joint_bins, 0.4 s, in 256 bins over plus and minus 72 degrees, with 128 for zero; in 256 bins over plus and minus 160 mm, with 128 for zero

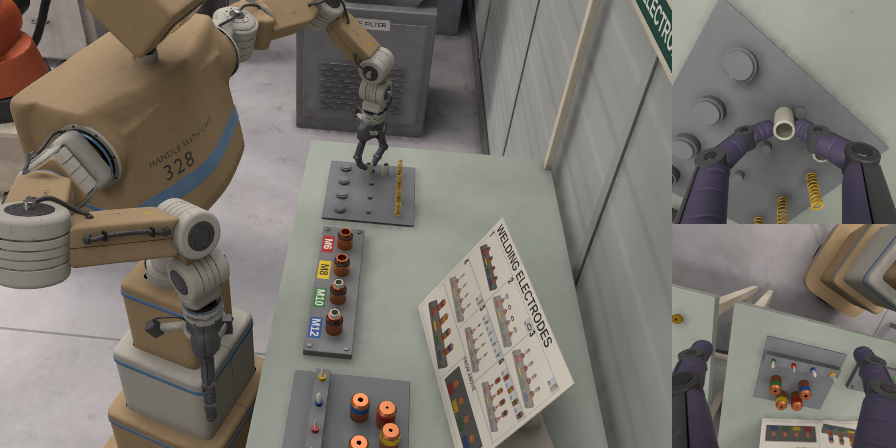R joints 130 51 -131 125 -70 15 39, 318 -341 275, 0 0 -100, -50 87 0, 126, tips 0 -74 146, 0 74 147. L joints 76 78 -120 80 -46 4 -26, 243 597 44, 0 0 -100, 50 87 0, 15, tips 0 16 145, 0 -15 146. Torso joints 657. Base. Camera 758 -942 1245, -27 70 -66, 92 39 4

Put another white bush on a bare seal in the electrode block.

128 128 128 128 128 128 128 255 128 128 128 128 128 128 137 136 134 144 115 120 131 1 128 128 128 128 128 128 128 128 128 128
